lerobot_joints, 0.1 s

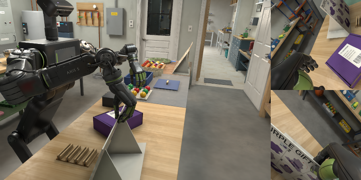R joints 85 49 -66 84 79 -90 15, 542 -284 269, -28 -8 -96, 91 29 -29, 0, tips 15 40 124, 21 52 126, 5 51 125, -13 50 122, -28 49 109. L joints 43 62 -31 126 76 -78 10, 416 222 224, -1 1 -100, -76 65 1, 51, tips 14 -14 125, 21 -80 126, 4 -80 126, -13 -81 121, -28 -83 110. Torso joints 448. Base. Camera 818 -892 617, -32 88 -34, 94 35 3
{"right_j1.pos": 84.8, "right_j2.pos": 49.2, "right_j3.pos": -66.4, "right_j4.pos": 84.3, "right_j5.pos": 79.0, "right_j6.pos": -89.7, "right_j7.pos": 15.2, "right_grip.pos": 0, "right_thumb_x.pos": 15.2, "right_thumb_y.pos": 39.9, "right_thumb_z.pos": 124.1, "right_index_x.pos": 20.6, "right_index_y.pos": 51.9, "right_index_z.pos": 125.6, "right_middle_x.pos": 4.6, "right_middle_y.pos": 51.2, "right_middle_z.pos": 124.6, "right_ring_x.pos": -12.9, "right_ring_y.pos": 50.2, "right_ring_z.pos": 121.6, "right_little_x.pos": -27.6, "right_little_y.pos": 49.5, "right_little_z.pos": 109.1, "left_j1.pos": 43.4, "left_j2.pos": 62.3, "left_j3.pos": -30.9, "left_j4.pos": 125.5, "left_j5.pos": 75.5, "left_j6.pos": -78.2, "left_j7.pos": 9.6, "left_grip.pos": 54, "left_thumb_x.pos": 14.4, "left_thumb_y.pos": -13.8, "left_thumb_z.pos": 124.5, "left_index_x.pos": 21.2, "left_index_y.pos": -80.2, "left_index_z.pos": 125.6, "left_middle_x.pos": 4.0, "left_middle_y.pos": -80.3, "left_middle_z.pos": 125.6, "left_ring_x.pos": -12.9, "left_ring_y.pos": -80.7, "left_ring_z.pos": 121.4, "left_little_x.pos": -27.7, "left_little_y.pos": -82.8, "left_little_z.pos": 109.5, "t1.pos": 447.6, "forward.pos": 0.0, "left.pos": 0.0, "turn_left.pos": 0.0}

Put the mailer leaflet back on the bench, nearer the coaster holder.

{"right_j1.pos": 85.1, "right_j2.pos": 45.7, "right_j3.pos": -67.1, "right_j4.pos": 78.8, "right_j5.pos": 78.1, "right_j6.pos": -89.8, "right_j7.pos": 13.1, "right_grip.pos": 0, "right_thumb_x.pos": 17.7, "right_thumb_y.pos": 74.0, "right_thumb_z.pos": 106.0, "right_index_x.pos": 18.6, "right_index_y.pos": 32.9, "right_index_z.pos": 116.6, "right_middle_x.pos": 4.9, "right_middle_y.pos": 42.2, "right_middle_z.pos": 119.7, "right_ring_x.pos": -11.8, "right_ring_y.pos": 46.8, "right_ring_z.pos": 120.1, "right_little_x.pos": -27.3, "right_little_y.pos": 49.0, "right_little_z.pos": 108.9, "left_j1.pos": 43.4, "left_j2.pos": 62.4, "left_j3.pos": -30.9, "left_j4.pos": 125.7, "left_j5.pos": 75.6, "left_j6.pos": -78.1, "left_j7.pos": 9.7, "left_grip.pos": 54, "left_thumb_x.pos": 14.6, "left_thumb_y.pos": -13.6, "left_thumb_z.pos": 124.5, "left_index_x.pos": 21.2, "left_index_y.pos": -80.3, "left_index_z.pos": 125.6, "left_middle_x.pos": 4.0, "left_middle_y.pos": -80.3, "left_middle_z.pos": 125.6, "left_ring_x.pos": -12.9, "left_ring_y.pos": -80.9, "left_ring_z.pos": 121.4, "left_little_x.pos": -27.7, "left_little_y.pos": -83.0, "left_little_z.pos": 109.5, "t1.pos": 447.6, "forward.pos": 0.1, "left.pos": 0.0, "turn_left.pos": 0.0}
